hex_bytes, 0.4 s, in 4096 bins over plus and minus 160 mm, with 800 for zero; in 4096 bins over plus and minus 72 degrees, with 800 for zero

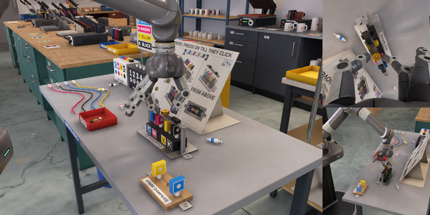R 8 333 826, 0 100 0, -99 0 -10, 31, tips 0 -28 176, 30 112 167, 0 26 178, -30 115 165. Camera 1332, -1 37 93, 100 2 0

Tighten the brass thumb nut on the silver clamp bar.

8008007D87FB80630ECB880080080080081F7E68008008008008317D6
